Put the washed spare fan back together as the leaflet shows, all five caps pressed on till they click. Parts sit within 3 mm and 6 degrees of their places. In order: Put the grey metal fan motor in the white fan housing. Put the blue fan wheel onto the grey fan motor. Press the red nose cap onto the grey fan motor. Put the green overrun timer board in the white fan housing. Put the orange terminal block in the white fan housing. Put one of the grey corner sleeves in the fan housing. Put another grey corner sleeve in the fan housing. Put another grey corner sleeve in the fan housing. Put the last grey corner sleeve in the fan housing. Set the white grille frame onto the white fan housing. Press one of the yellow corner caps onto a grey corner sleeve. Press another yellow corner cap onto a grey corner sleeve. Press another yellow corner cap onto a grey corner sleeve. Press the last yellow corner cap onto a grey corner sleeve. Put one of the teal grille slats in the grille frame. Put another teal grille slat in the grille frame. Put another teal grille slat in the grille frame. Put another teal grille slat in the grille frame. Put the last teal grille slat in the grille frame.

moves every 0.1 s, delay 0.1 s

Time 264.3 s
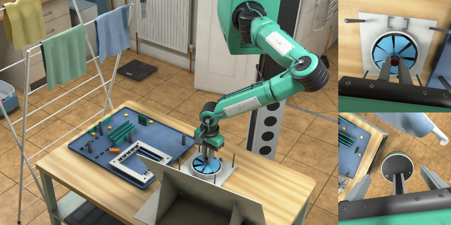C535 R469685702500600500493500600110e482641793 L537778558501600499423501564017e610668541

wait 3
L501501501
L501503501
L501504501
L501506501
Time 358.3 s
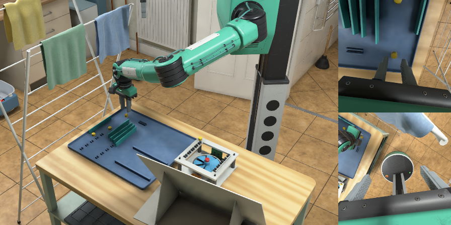C535 R469685702500600500493500600110e482642793 L448781646500600500423500564028e501690580

hold
L501499500
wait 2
L501499500
hold
L501500500
L501505500
L501510500
L501513500
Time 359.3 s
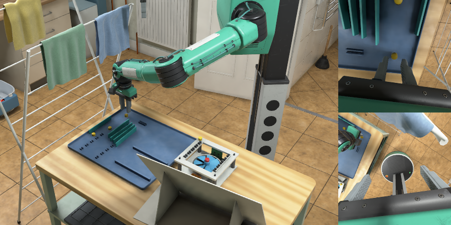C535 R469685702500600500493500600110e482642793 L448783646500600500423500564028e502691580

L501513500
L501511500e497504506
L502508501
L501503501
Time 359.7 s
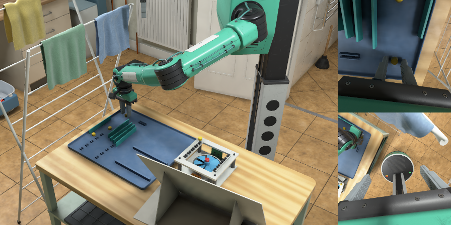C535 R469685702500600500493500600110e482642793 L448789646500600500423501564028e501693581

hold
hold
L501499500500499500480
hold
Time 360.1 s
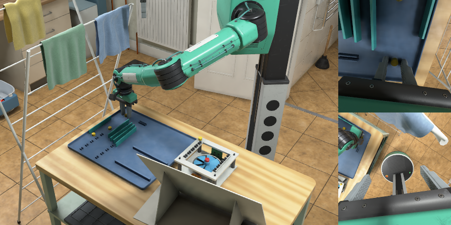C535 R469685702500600500493500600110e482642793 L448789646500600500423500564027e501693581

hold
hold
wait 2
L501491501
L501482501
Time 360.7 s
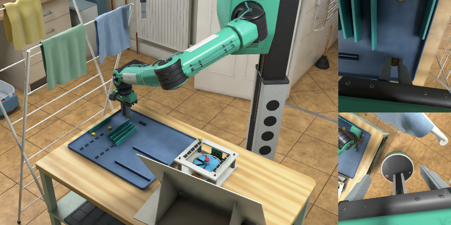C535 R469685702500600500493500600110e482642793 L449789646501600500423501563015e501693581

L501471500
L503463498
L509460494e505478487
L518464488
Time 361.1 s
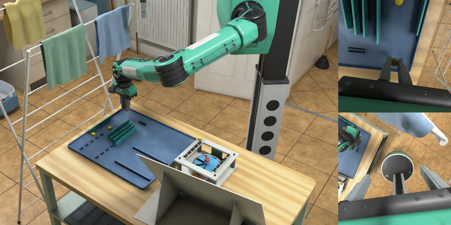C535 R469685702500600500493500600110e482642793 L449776645500600500423500563015e503685576

L530477479
L538491472
L542498469
L542499469e533494470
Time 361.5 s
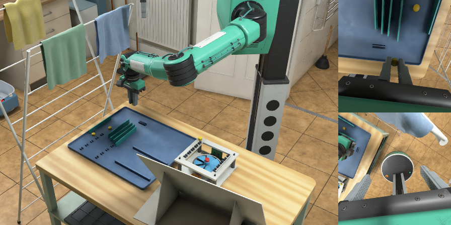C535 R469685702500600500493500600110e482642793 L463767635500600500423500563015e516681562

L542499470
L542498470
L542499470
L542499470
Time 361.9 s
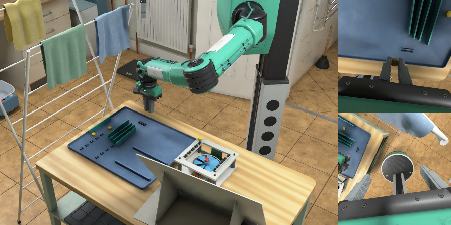C535 R469685702500600500493500600110e482642793 L481767622500600500423500563015e534679549

L542498470
L541498470
L541498470
L542498471
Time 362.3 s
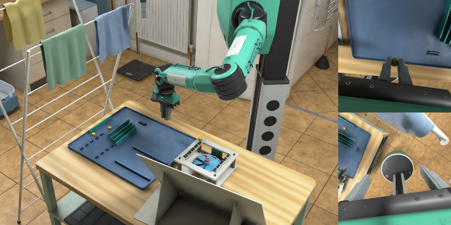C535 R469685702500600500493500600110e482642793 L499767608500600500423500564015e557677540

L542498471
L541498470
L540498470
L541498470
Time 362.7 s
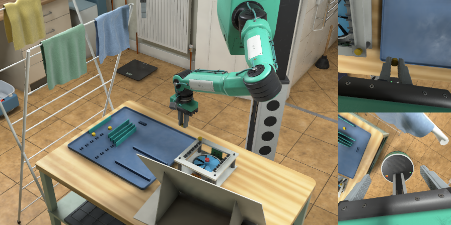C535 R469685702500600500493500600110e482642793 L518766594500600500423500563015e584674537

L541498470499501500500e561490505
L541498471e560491510
L542498471e560490515
L541498470
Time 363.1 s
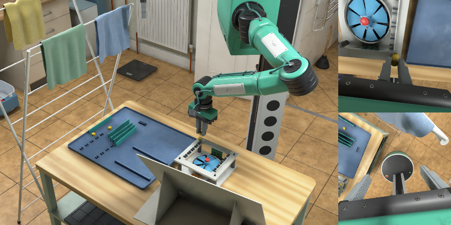C535 R469685702500600500493500600110e482642793 L536766581500600499423501564015e612669542

L541499470
L541499470
L539499472e541486524
L534500475e532488521
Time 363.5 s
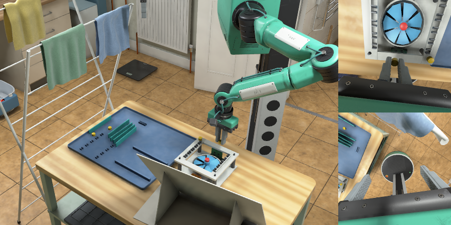C535 R469685702500600500493500600110e482642793 L555766567500600500423501564015e634661552

L523505483e515493511
L511510493e502499501
L504508498
hold
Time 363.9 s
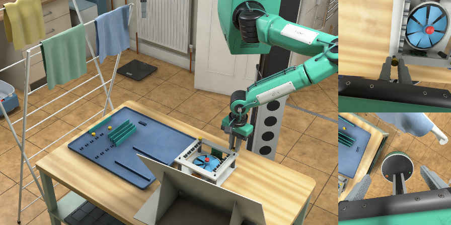C535 R469685702500600500493500600110e482642793 L563769561500600500423501564015e638660555

hold
hold
hold
hold
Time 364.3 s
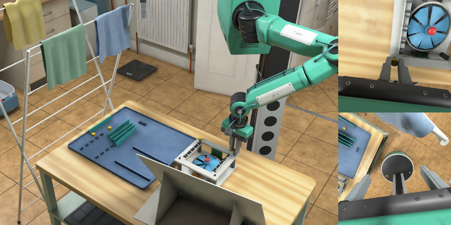C535 R469685702500600500493500600110e482642793 L563769561501600499423501564015e638660555

L500499501
hold
hold
L501499502
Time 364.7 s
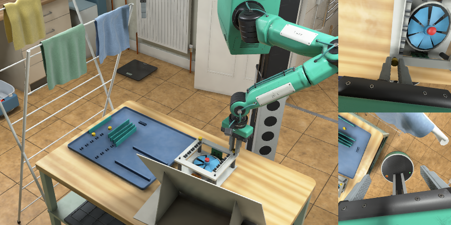C535 R469685702500600500493500600110e482642793 L563769561501600499423501564015e638660555

hold
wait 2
L502500501
L503502502
L502503502
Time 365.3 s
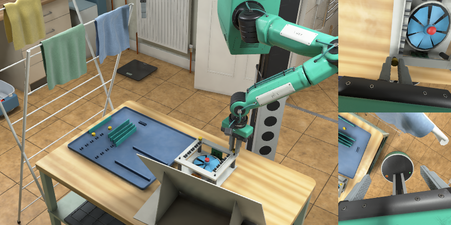C535 R469685702500600500493500600110e482642793 L563769561501600499423501564015e638660555

L501504501
L501504500
L501504501
L500504501
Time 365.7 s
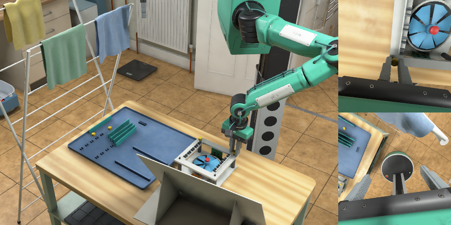C535 R469685702500600500493500600110e482642793 L563771561501600499423501564015e637660554

L500502501
L501500501
hold
hold
L501500501
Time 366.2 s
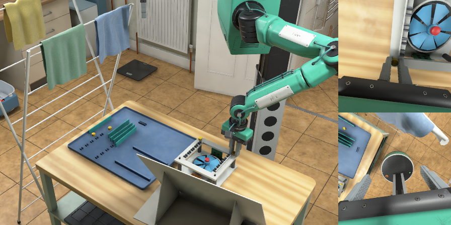C535 R469685702500600500493500600110e482642793 L563773561501600499423501564015e636661554

L501502501
L501504501
L501506501
L501506501
L501499501
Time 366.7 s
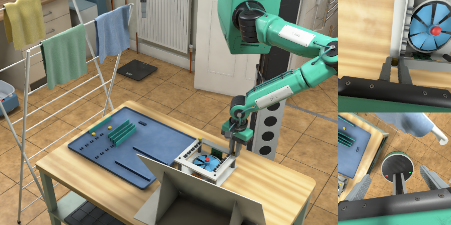C535 R469685702500600500493500600110e482642793 L563773561500600499423501564015e635661553

hold
hold
hold
hold
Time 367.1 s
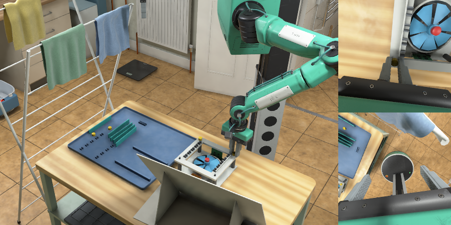C535 R469685702500600500493500600110e482642793 L563773561501600499423501564015e636660554

hold
L500499501500500500510
L500499501500500500509
L501499501
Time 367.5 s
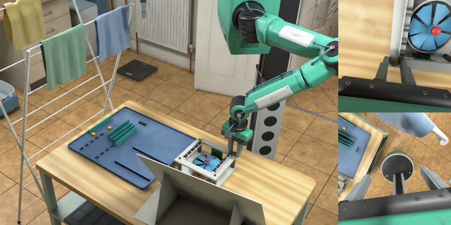C535 R469685702500600500493500600110e482642793 L563773561501600499423501564024e635661553

hold
L501495501
L501487501
L496480504
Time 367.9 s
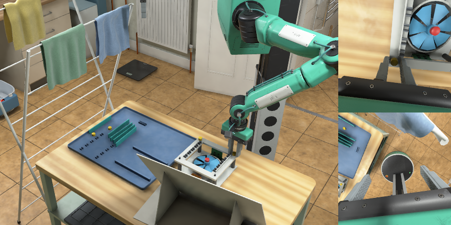C535 R469685702500600500493500600110e482642793 L563771561501600499423501564024e637659554

L486478509
L474483514e484510489
L462492519e467518479
L455498522500500500504
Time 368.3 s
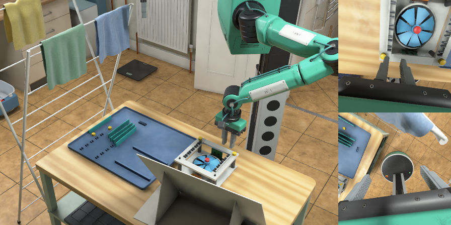C535 R469685702500600500493500600110e482642793 L552764567501600499423501564024e630663550

L454501522
L455501523
L456500524
L455499524
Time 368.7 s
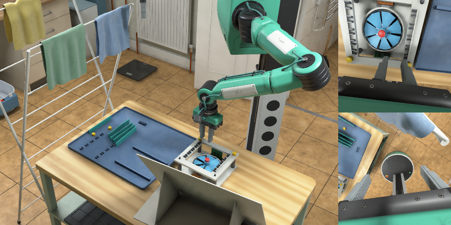C535 R469685702500600500493500600110e482642793 L531765576501600499423501564028e605669540

L455499523
L455500523
L454500522
L455500522
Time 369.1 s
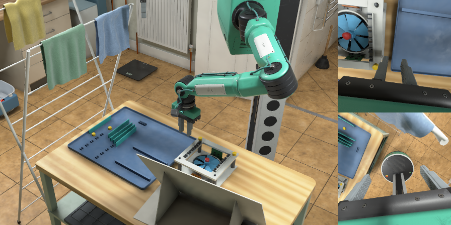C535 R469685702500600500493500600110e482642793 L510765586501600499423501564028e579674537

L455500523e442504505
L455500523e443503509
L454499523
L456501523
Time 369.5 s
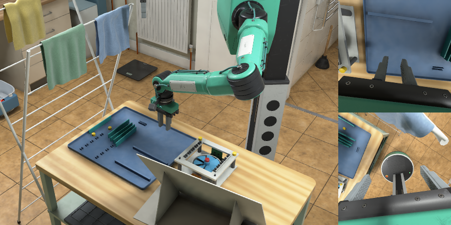C535 R469685702500600500493500600110e482642793 L489766595501600499423501564028e555676541

L455500523
L455500523
L455500523e453503523
L454500522e455503525
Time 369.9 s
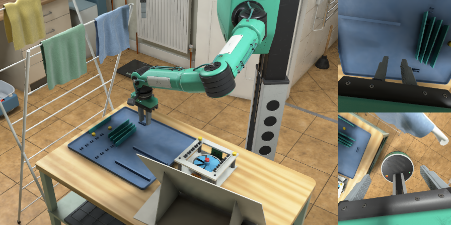C535 R469685702500600500493500600110e482642793 L469766605501600499423501564028e534678549

L454499523e456504528
L455500523e458505530
L455500523
L455501522
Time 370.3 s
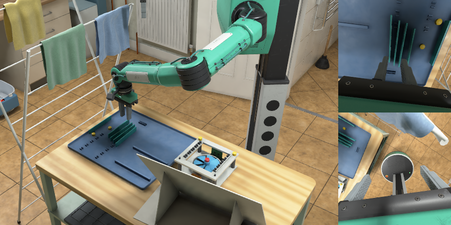C535 R469685702500600500493500600110e482642793 L447767615501600500423501564028e516680561

L456504522
L467513517
L482527510e482515524
L494531503
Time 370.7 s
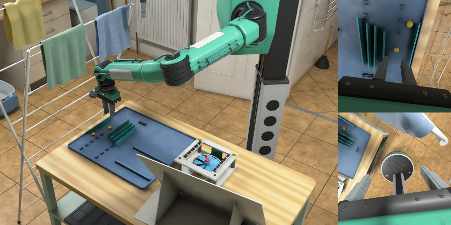C535 R469685702500600500493500600110e482642793 L432774622501600500423501564028e505685574

L500525500
L502514499
L502505500
hold
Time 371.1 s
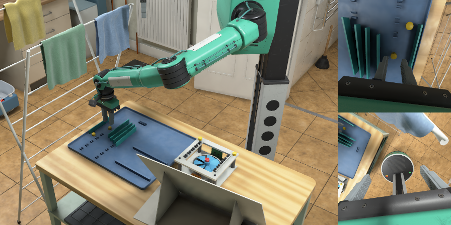C535 R469685702500600500493500600110e482642793 L432781621500600499423501564028e504689576

hold
hold
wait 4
L502498500
hold
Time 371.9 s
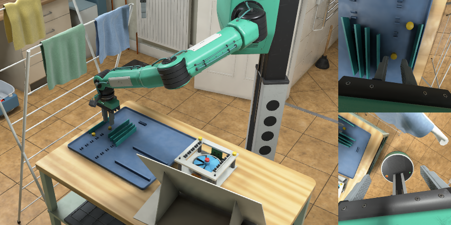C535 R469685702500600500493500600110e482642793 L432781621500600499423501564028e504689576

hold
hold
L502505501
L502511500
L502514500
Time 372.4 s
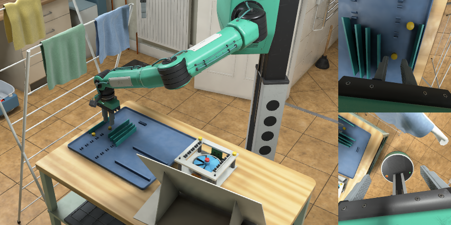C535 R469685702500600500493500600110e482642793 L433783621501600499423501564028e504691576

L501513501
L501510501
L501507501500500500500
L501503500
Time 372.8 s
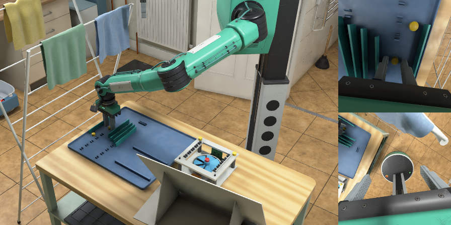C535 R469685702500600500493500600110e482642793 L433789621501600499423501564028e504694578

hold
hold
L501499501500500500480
hold
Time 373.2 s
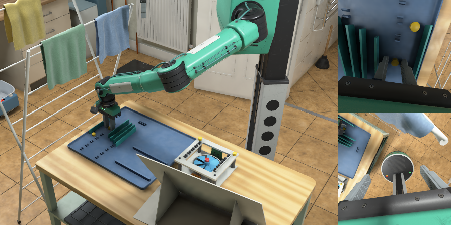C535 R469685702500600500493500600110e482642793 L433789621501600500423501564028e504694578

hold
hold
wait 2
L501491500
L501481500e499490498
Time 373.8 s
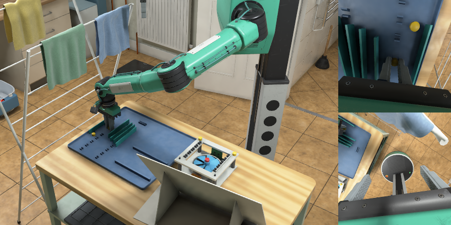C535 R469685702500600500493500600110e482642793 L433789621501600500423501564015e504693577

L501468500e498483496
L503460500e502481492
L511460493e508481485
L521466484
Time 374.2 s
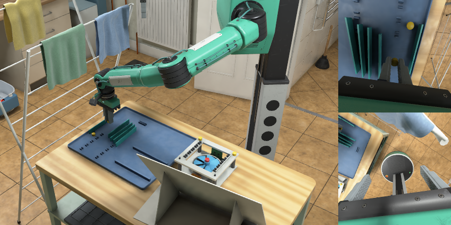C535 R469685702500600500493500600110e482642793 L433775621500600500423500564015e507684572

L531479474
L538491468
L541497465
L541498465e538494471
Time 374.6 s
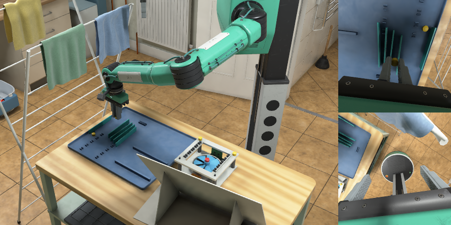C535 R469685702500600500493500600110e482642793 L448767609500600500423500564015e522680557

L541498466e538492474
L541498467
L541498467
L541498466
